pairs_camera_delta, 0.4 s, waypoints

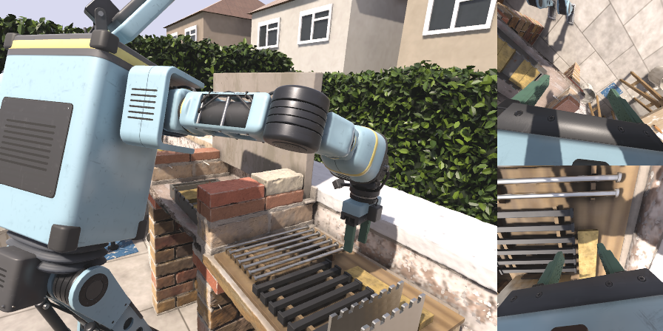R 276 198 775, -5 96 27, 74 -14 66, 63. L -568 -242 1198, -5 96 26, -91 -15 38, 110. Base. Camera 506, 5 -96 -26

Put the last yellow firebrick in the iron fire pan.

R: position x=+63 y=+70 z=-53 rotation rx=-0.8 ry=+10.9 rz=+2.6 | L: position x=+0 y=+1 z=+0 rotation rx=-0.1 ry=+0.0 rz=+0.1
